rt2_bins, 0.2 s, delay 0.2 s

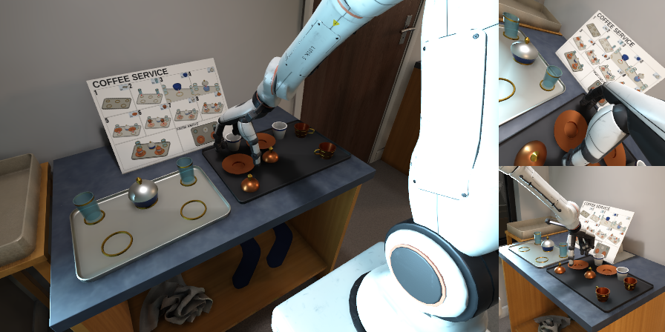R 631 13 865, 0 0 -100, 91 42 0, 122, tips 21 -5 177, 34 138 178, 9 138 178, -14 57 94, -30 56 84. Base. Camera 20 311 1348, 69 -38 -62, -50 -87 -2

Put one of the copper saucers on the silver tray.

0 128 128 114 128 128 128 27 128 128 128 128 128 128 128 128 128 128 128 128 128 128 128 128 128 128
